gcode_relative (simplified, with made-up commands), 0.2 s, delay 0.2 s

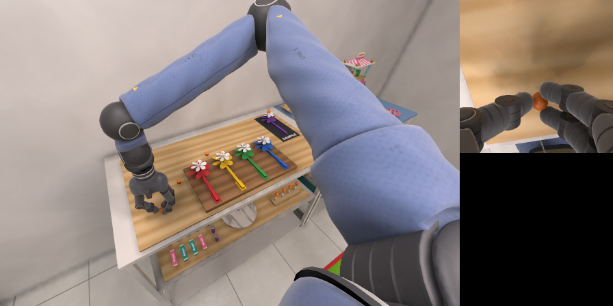R 579 3 70, 1 1 -100, -20 -98 -1, 6, tips 0 -15 177, 15 13 178, -15 15 179. Base. Head -28 41. Camera 131 -43 659, 66 -35 -66, -47 -89 0

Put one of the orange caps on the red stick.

G91 G1 X31.7 Y-46.7 Z17.8 A0.0 B0.3 C0.0 S0.0
